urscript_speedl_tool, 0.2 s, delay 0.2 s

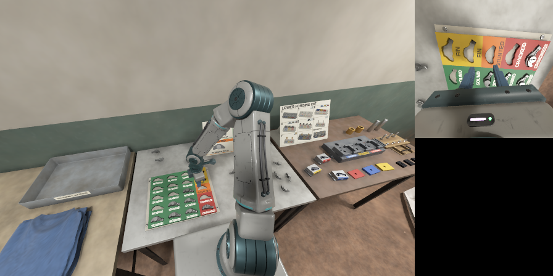R -56 722 423, -1 100 -1, 38 0 -92, 42. Base. Camera 788, 0 68 73, 100 0 0

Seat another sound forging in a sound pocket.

speedl(in_tool([0.235, 0.013, -0.003, 0.00, -0.01, -0.39]), a=5)
rq_move(157)
set_base([0.000, 0.000, 0.00])
